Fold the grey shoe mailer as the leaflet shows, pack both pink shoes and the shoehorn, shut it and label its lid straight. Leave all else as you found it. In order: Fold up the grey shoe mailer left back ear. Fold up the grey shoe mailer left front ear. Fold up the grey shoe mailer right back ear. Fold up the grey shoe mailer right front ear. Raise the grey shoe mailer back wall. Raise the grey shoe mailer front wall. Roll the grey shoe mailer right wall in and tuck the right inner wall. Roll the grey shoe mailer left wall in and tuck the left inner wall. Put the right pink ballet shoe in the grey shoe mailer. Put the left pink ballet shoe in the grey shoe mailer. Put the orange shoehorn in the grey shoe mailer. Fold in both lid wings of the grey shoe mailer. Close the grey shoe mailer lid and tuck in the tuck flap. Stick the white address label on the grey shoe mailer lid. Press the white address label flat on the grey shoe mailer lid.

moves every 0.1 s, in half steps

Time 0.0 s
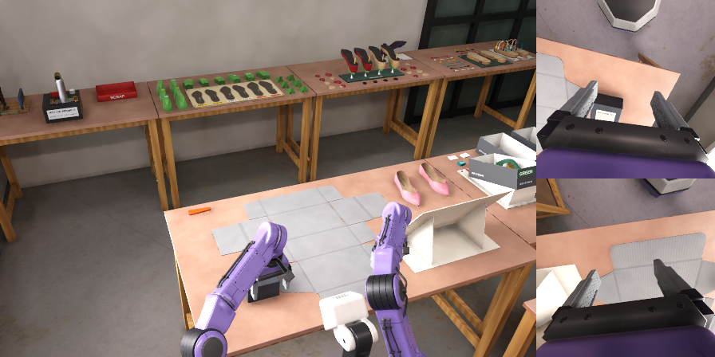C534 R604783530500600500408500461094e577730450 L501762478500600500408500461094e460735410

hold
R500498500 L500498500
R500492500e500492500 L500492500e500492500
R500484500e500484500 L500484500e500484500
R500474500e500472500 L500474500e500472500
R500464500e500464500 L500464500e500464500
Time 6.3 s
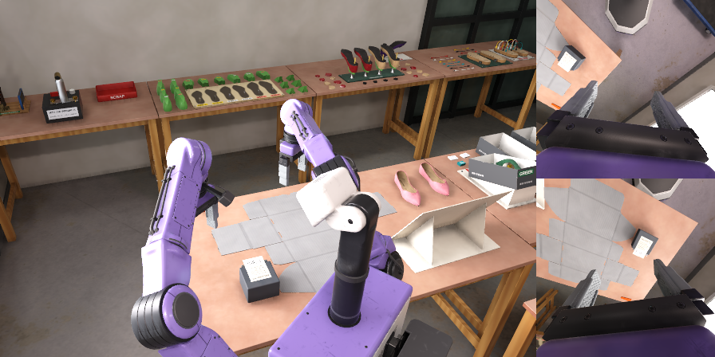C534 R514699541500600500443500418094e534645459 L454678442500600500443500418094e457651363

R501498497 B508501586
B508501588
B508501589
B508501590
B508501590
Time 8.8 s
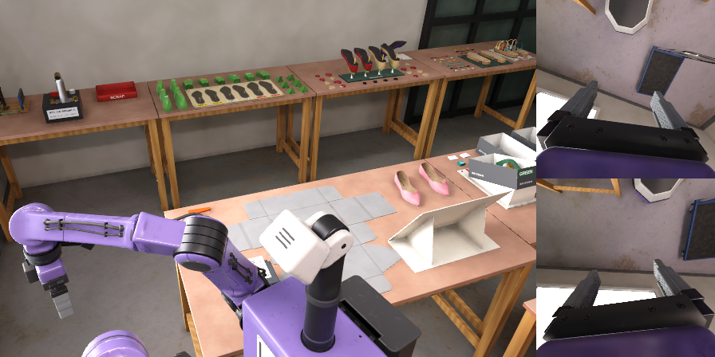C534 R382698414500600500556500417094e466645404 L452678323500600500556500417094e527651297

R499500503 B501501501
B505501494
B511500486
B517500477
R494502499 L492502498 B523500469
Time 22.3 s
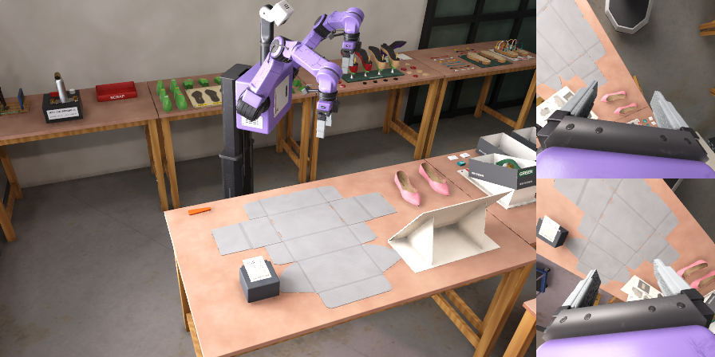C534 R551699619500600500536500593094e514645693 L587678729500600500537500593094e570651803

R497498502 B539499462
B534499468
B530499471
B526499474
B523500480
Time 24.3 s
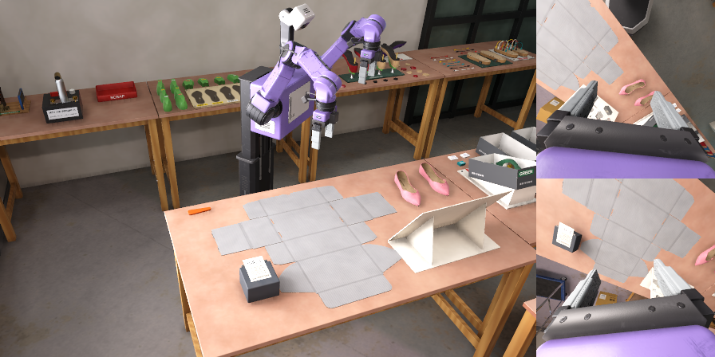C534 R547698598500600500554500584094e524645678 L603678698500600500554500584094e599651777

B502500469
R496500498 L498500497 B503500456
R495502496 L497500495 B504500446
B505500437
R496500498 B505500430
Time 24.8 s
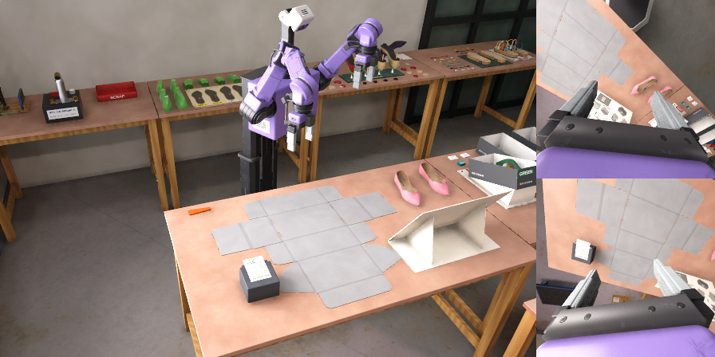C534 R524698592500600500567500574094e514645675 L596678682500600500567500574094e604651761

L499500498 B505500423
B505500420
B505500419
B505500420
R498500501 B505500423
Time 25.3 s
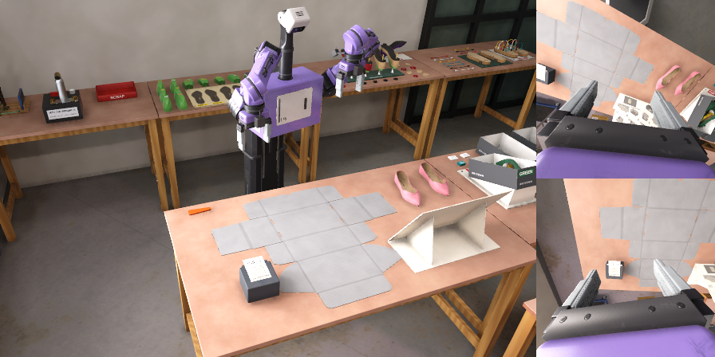C534 R482698592500600500585500553094e496645675 L576678658500600500585500552094e606651731

B505500428
B505500436
B504500445
R503500501 B503500456
B502500467
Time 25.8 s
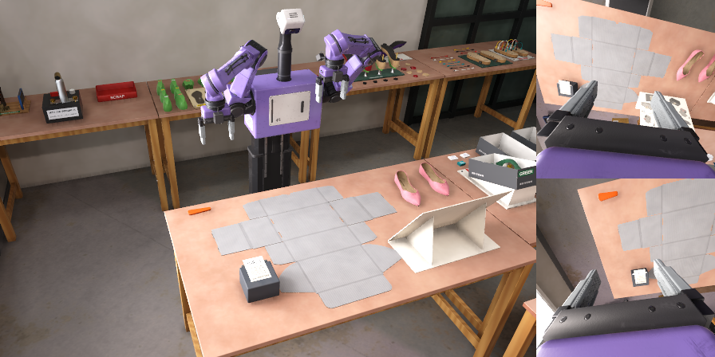C534 R451699600500600500594500533094e483645678 L557678644500600500595500533094e603651709

R506498501 L502500503 B501500480
L505500504
R507498500
hold
hold
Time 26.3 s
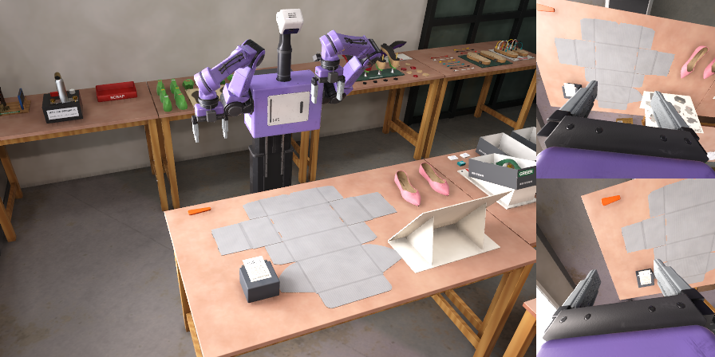C534 R447698602500600500596500530094e481645678 L555678642500600500596500529094e602651705

hold
hold
hold
hold
hold
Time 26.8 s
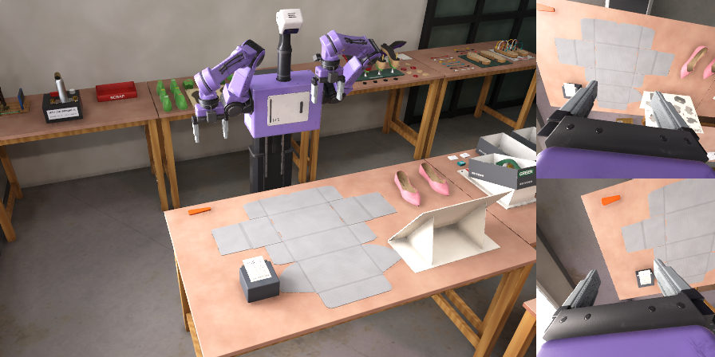C534 R447698602500600500595500530094e481645678 L554678642500600500596500529094e602651705

L502502499
L503508498500494500500
L509516492500488500500
L517530486500478500500
L525544480501468502500e530528480
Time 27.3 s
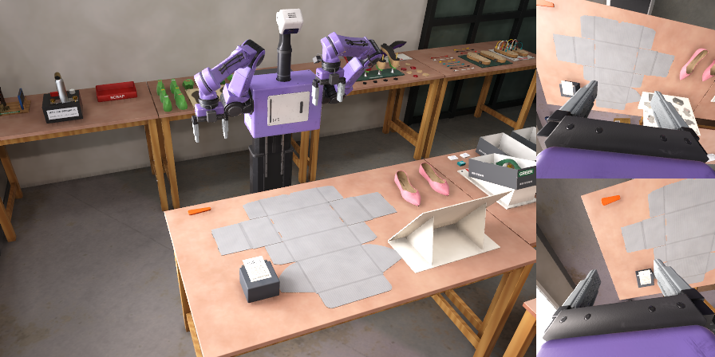C534 R447698602500600500595500530094e481645678 L556680641500600500594500534094e603652705

L532558476501458502500e539538476
L536572471501450502500e548548470
L539584469501440502500e553556471
L544594468501432502500e557564471
L545604470499426503500e561574476
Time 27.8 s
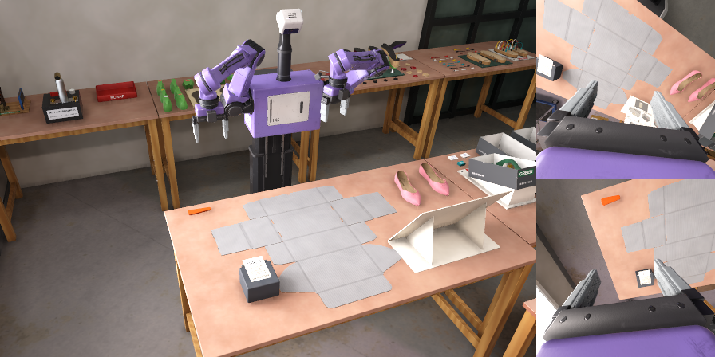C534 R447698602500600500595500530094e481645678 L562692636499600501579501561094e613661700

L546612471499420506500e563582479
L545618474497414507500e565588485
L544620480497408507500e564592491
L542622484497406507500e564596498
L539622490497404509500e559596506
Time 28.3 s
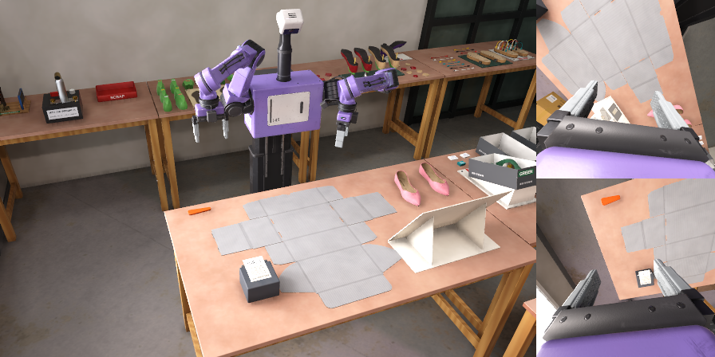C534 R447698602500600500596500530094e481645678 L572718631495600498526504596094e625679696

L537620494496404512500e556594515
L534614501496404512500e551590521
L532606505496408512500e547588526
L528598510496412512500e543584531
L525588512497418514500e535572534
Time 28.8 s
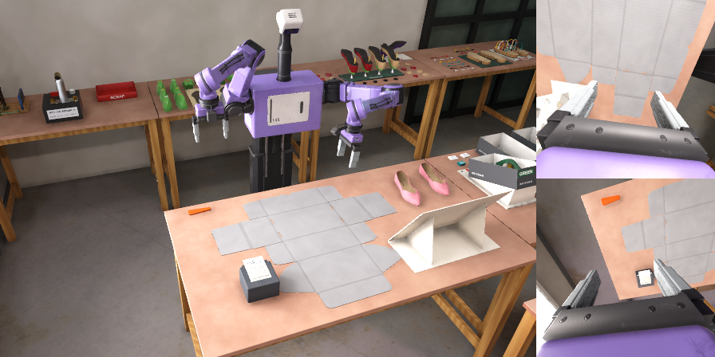C534 R447698602500600500595500530094e481645678 L579740630491599491462505592094e636697700

L522578514499424513500e532566536
L520568515498432511500e526558535
L517556515500440510500
L513546513498450508500
L510534510500462507500
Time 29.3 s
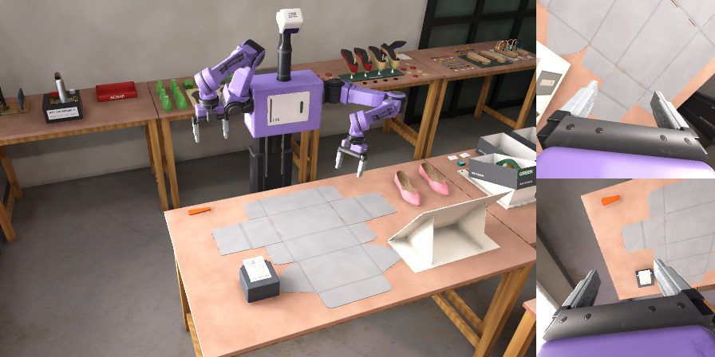C534 R447698602500600500595500530094e481645678 L583754633489598484424501565094e641708707

L506524508499474506500
hold
hold
L500500500500498500500
L500500500
hold
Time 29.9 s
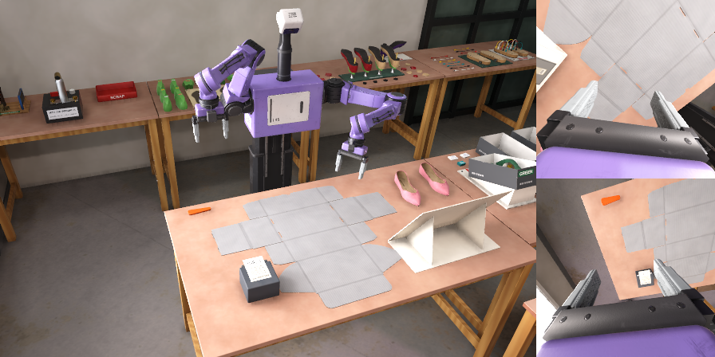C534 R447698602500600500595500530094e481645678 L584757634488598483417500556094e642710709

hold
R502502499
R507508496499500498500
R517524486499500496500
R532544476500500490500
R549566465501500487500e488510475
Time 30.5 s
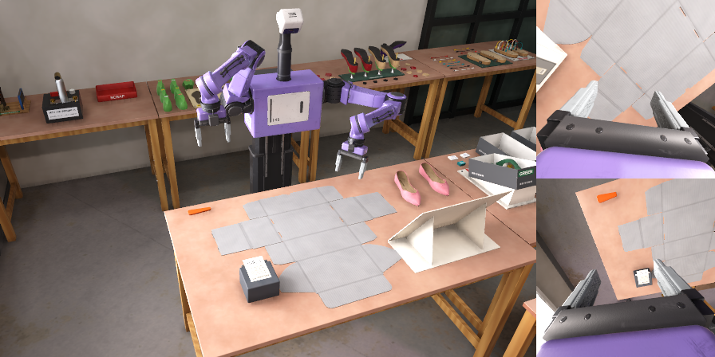C534 R450703599503600500595497530094e481645677 L584757634488598483417500556094e642710709

R565588456500500483500e483512468
R583606451502502477500e481514462
R603624449500504471500e479518454
R624638452501506466500e477522448
R645650460502510460500e474528443
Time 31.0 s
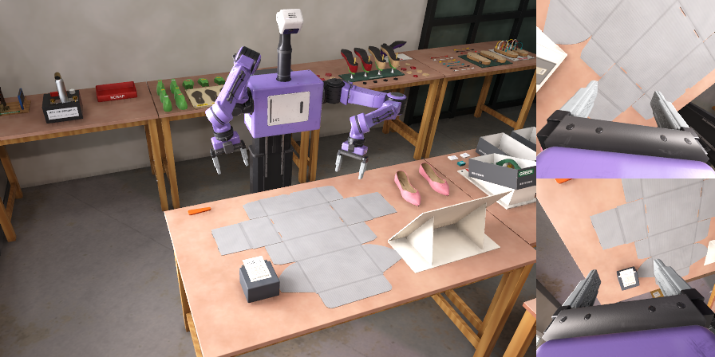C534 R469726590520598501594480528094e478649669 L584757634488598483417500556094e642710709

R664654471504516456500e473532439
R680656484507522454500e469538436
R695648499508528451500e465544434
R705636514511534449500e460550433
R711616526516540448500e457556433
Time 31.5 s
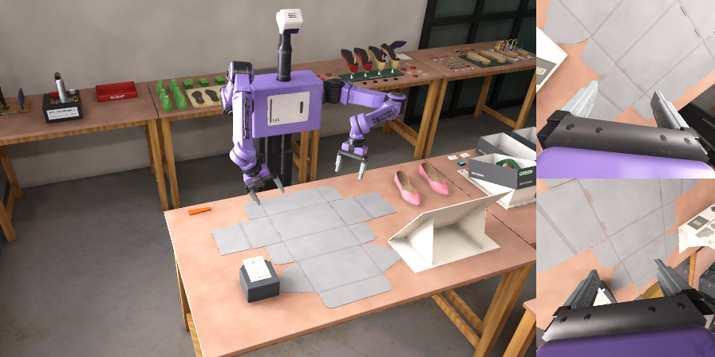C534 R506756588550586501586450510094e472657656 L584757634488598483417500556094e642710709

R712594538520548448500e454562435
R706568544526554449500e449566438
R694540548531560453500e444570442
R673514542534564458500e441574445
R640500528532568466500e439576452
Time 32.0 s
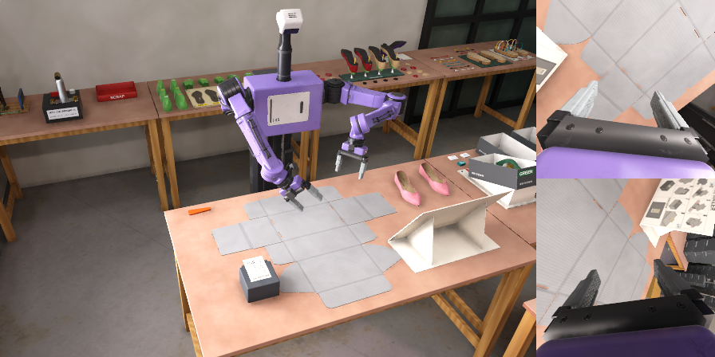C534 R546768596574567491562428469094e463670644 L584757634488598483417500556094e642710709

R596496510528570477500e439574459
R554496495525568490500e438576465
R520498487526566499500e435574472
R495498486529564507500e437572478
R475494485530564509500e438570484
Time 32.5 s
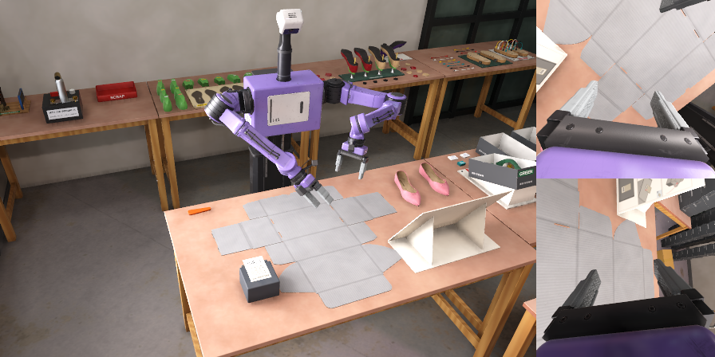C534 R555767596567567469535435433094e452684637 L584757634488598483417500556094e642710709

R458492488532562512500e442568489
R442490496536558514500e441566494
R429490502538554517500e440562500
R419488509540550519500e445556504
R412486513540546519500e451550506
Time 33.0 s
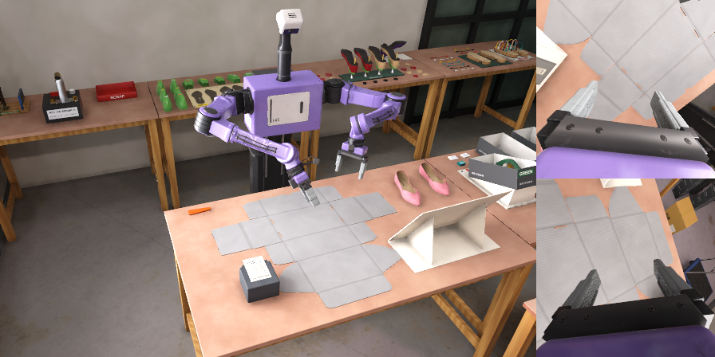C534 R542765595546582466510457410094e440697635 L584757634488598483417500556094e642710709

R410484517540542519500e449546510
R410484524540538519500e455542511
R413484528538534517500e454538514
R416482530537530516500e463534513
R422482531533526514500e464526515
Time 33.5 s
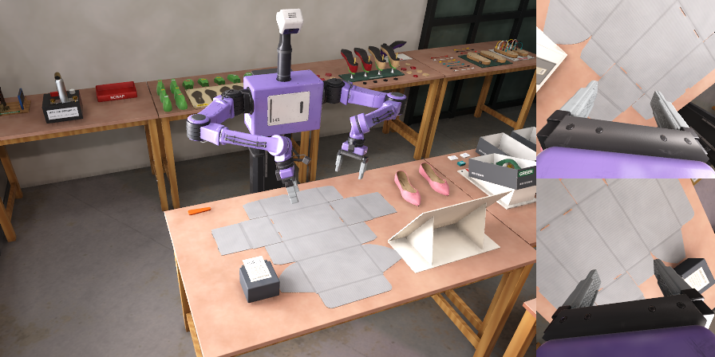C534 R525761600529593479489482402094e430706638 L584757634488598483417500556094e642710709

R430482533531522513500e470522513
R439484531527520511500e472518512
R450484526523516509500e478512510
R460486522519512507500e483508507
R471490517513508505500e489506505
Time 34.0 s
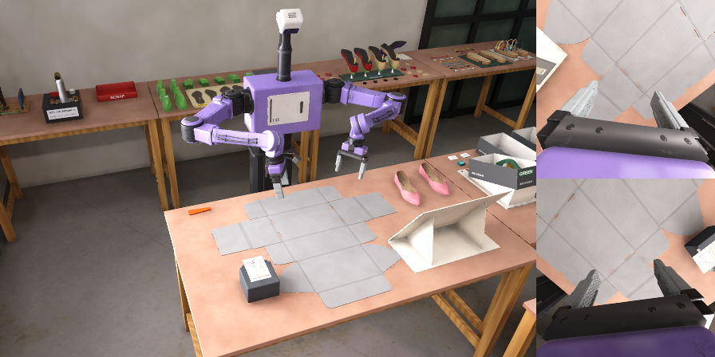C534 R514758605522597491479496402094e424709641 L584757634488598483417500556094e642710709

R481494511509506503500e494504506
Re498504501
R497498502
hold
hold
hold
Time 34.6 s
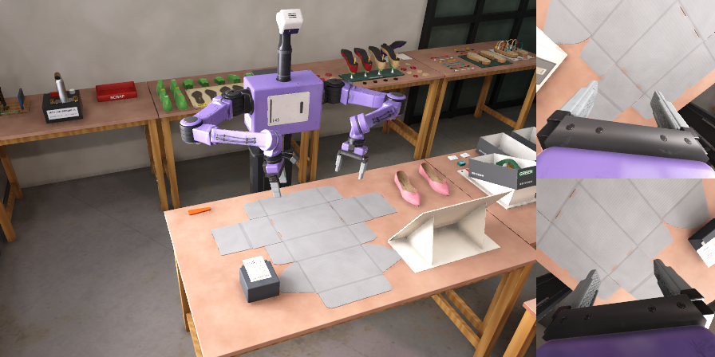C534 R512757606521598495476500403094e423710641 L584757634488598483417500556094e642711709

R511544512501524502500 L524538486497480499481
R523586523501548502500 L550578471494458502462
R534626535502568503500 L571614459491440501500
R537636537501574502500 L581624455491434501476
R537638540501576502500e536570493 L582626454491432501500
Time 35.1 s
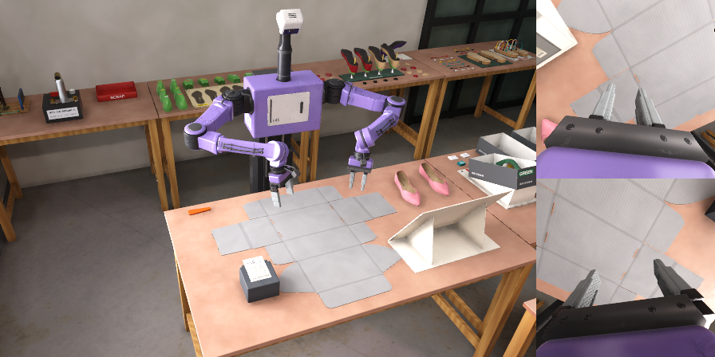C534 R516776611516598490444500417094e426716640 L594774628494597476404501528038e643716711

R535638541501578502500e544576494 L581626455490432500481e492558503
R534638540501578502500e551580497 L581626455490432500500e487560499
R534636540501576502500e556580501 L581626455490432500482e483562492
R529624536501566502500 L583626456490432500500
R523604528501552502500 L578620459490436500500
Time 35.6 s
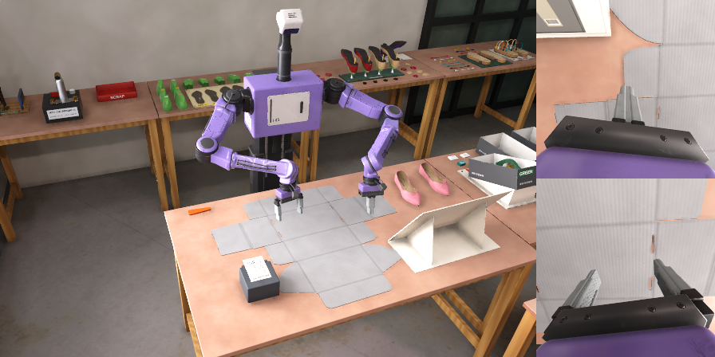C534 R523803619507599485410500456094e436732639 L611799619506595471402501481000e640728710

R512578518500532500500 L556588472492452498500
R504558509 L530548484
R501544504
R498536501
R501524502500500500500
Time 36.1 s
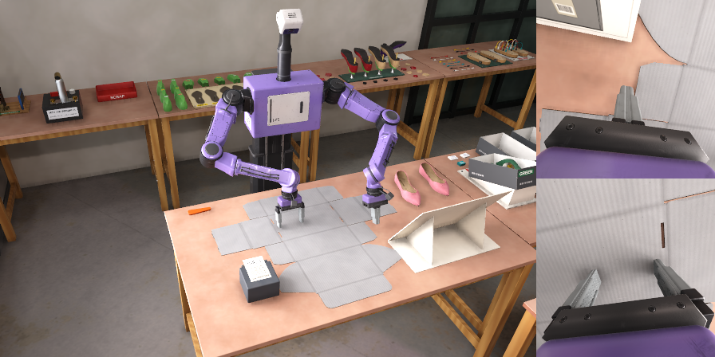C534 R524814620506599484406500465094e440739641 L616807616512595470406501465000e637733708

L500502500
hold
hold
hold
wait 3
L502500496
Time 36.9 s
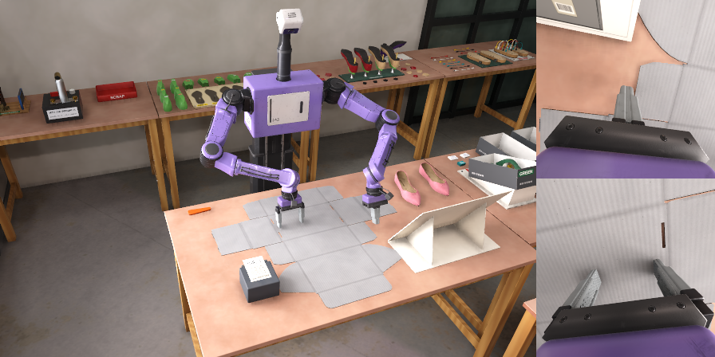C534 R524814620506599484406500465094e441739641 L616808616512594469406501465000e637733708

hold
hold
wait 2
R500516500 L499514496
R500520500 L496528493
L494540494
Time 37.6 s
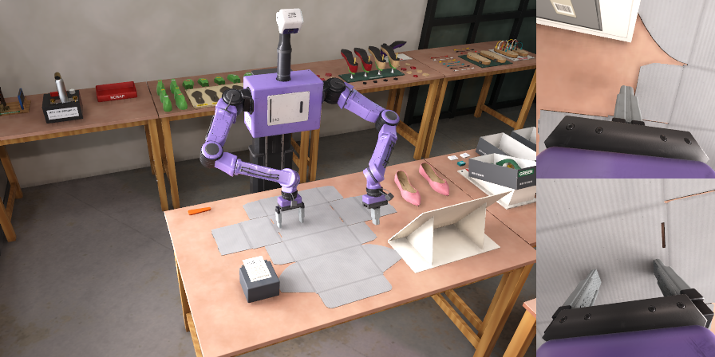C534 R524814620506598484406500465094e441739641 L616809615512594469406501465000e636733708

L493542493
L487532492
L481522489
L482510491
hold
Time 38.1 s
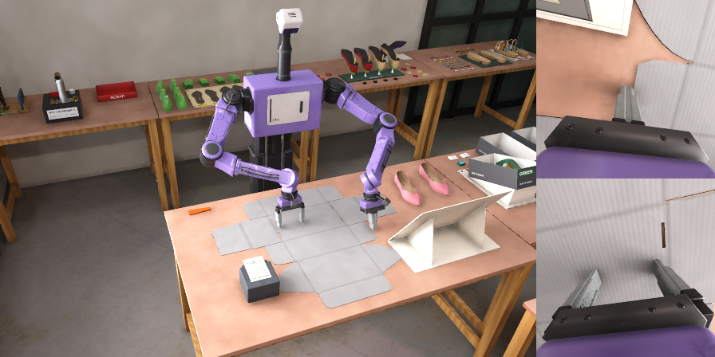C534 R524814620506598484406500465094e441739641 L614814615512594469406501465000e634736705

hold
L494508494499500503500
hold
hold
hold
R500522500 L494494494499500506500
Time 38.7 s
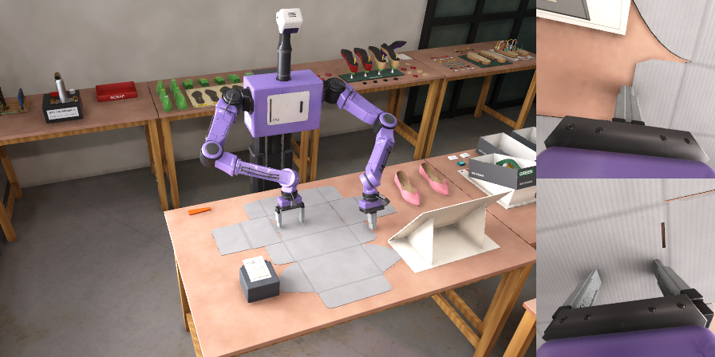C534 R524814620506598484406500465094e441739641 L613814615512594469406501465000e634736705

R500524500 L494480494498500511500
L491466494493500522500
L486454493487502535500
R500524500 L479448490483502543500
L469442487483502546500e519504543
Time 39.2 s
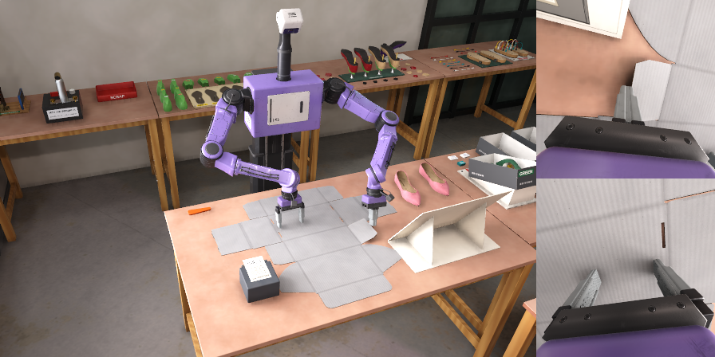C534 R524814620506598484406500465094e440739641 L612808614498593464407485465000e637735710

L453444481487500535500
L437452475493500522500
L421470469502500499500
L410486464509500482500
L412496463512500468500
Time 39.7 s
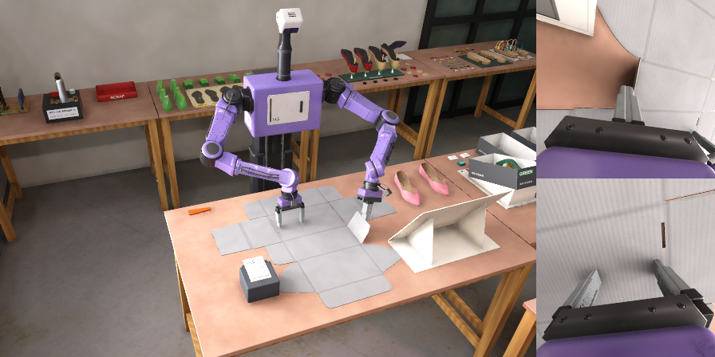C534 R524814620506598484406500465094e441739641 L602799611486591460410472467000e636735708

L419504466513500462500
L425516468513500462500
L431528469511500466500
L439542474509500477500
L448552477
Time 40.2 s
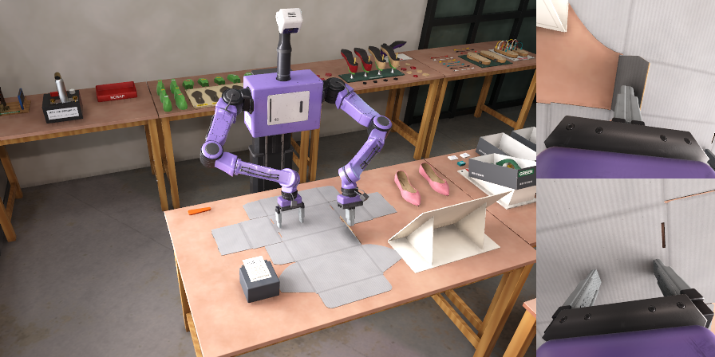C534 R524814620506598484406500465094e441739641 L585802604510594468406498465000e623733691

L464554483
L477552487
L487542492
L494534494
L497522495
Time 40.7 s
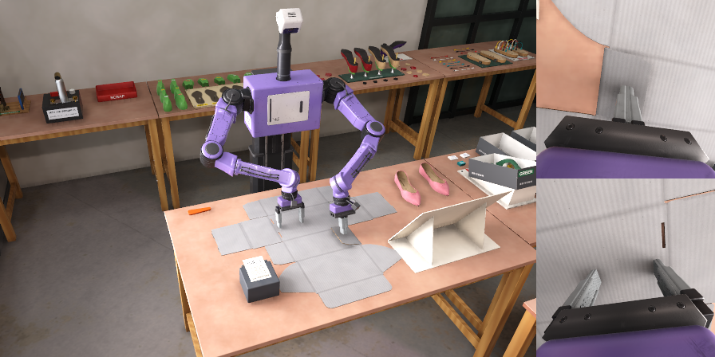C534 R524814620506598484406500465094e441739641 L580811602511594469406500465000e617737687

hold
hold
L498506501
L492488517503500501500
L486472543506500501500e531488518
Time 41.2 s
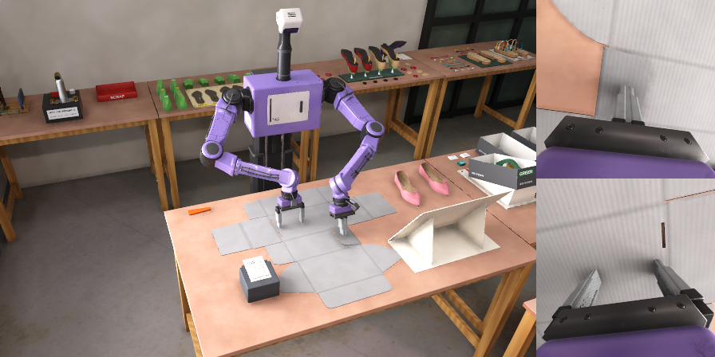C534 R524814620506598484406500465094e441739641 L579811603512594469406500465000e617737687

L478466589522500507500e545482527
L480470627535500513500e553482536
L488484653546500517500e557484546
L499494663548500518500e559488555
L518504662544500516500
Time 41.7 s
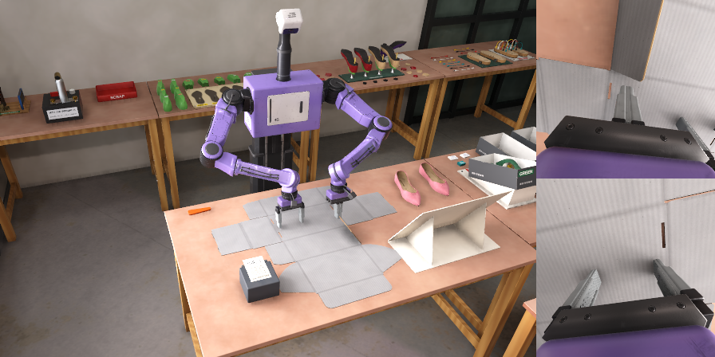C534 R524814620506598484406500465094e441739641 L576806627504599488406500465000e627734695

L531512660541500514500
L539518657535500513500
L543520657535500513500
L545520656532500512500
L545518656534500511500
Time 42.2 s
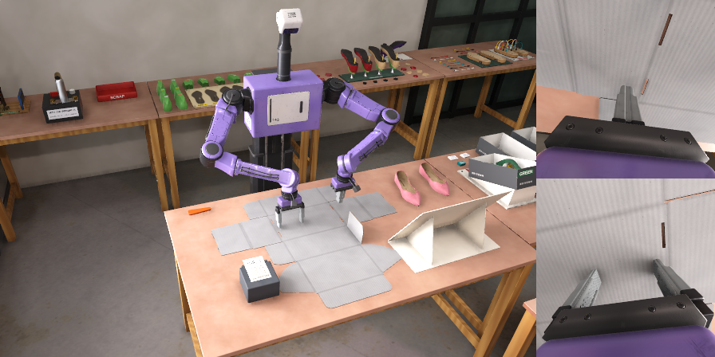C534 R524814620506598484406500465094e441739641 L582808658495599512406500465000e639732712

L545516656532500512500
L542518648532500512500e533484596
L531526607523500509500
L515532558515500504500
L496528515
